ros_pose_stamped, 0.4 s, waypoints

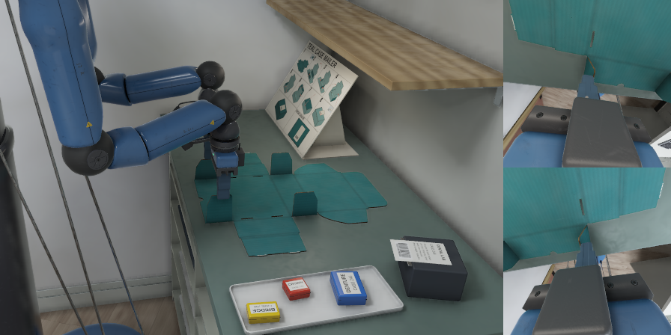R 409 -80 81, 0 1 -100, -4 -100 -1, 0. L 416 139 82, 0 -1 -100, -3 -100 1, 0. Base. Camera 159 -1195 735, 24 86 -45, 97 -25 5
right_pose: {position: {x: 0.4088, y: -0.0796, z: 0.0807}, orientation: {x: -1.000, y: 0.019, z: -0.002, w: 0.005}}
right_gripper: {position: 0.0000}
left_pose: {position: {x: 0.4157, y: 0.1387, z: 0.0815}, orientation: {x: 1.000, y: -0.016, z: 0.001, w: 0.006}}
left_gripper: {position: 0.0000}
base: {forward: 0.0000, left: 0.0000, turn_left: 0.000}

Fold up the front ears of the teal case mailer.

right_pose: {position: {x: 0.4110, y: -0.0409, z: 0.0549}, orientation: {x: -0.997, y: 0.019, z: -0.001, w: 0.077}}
left_pose: {position: {x: 0.4143, y: 0.1002, z: 0.0550}, orientation: {x: 0.997, y: -0.016, z: -0.003, w: 0.078}}
left_gripper: {position: 0.0002}
base: {forward: -0.0005, left: -0.0004, turn_left: 0.000}
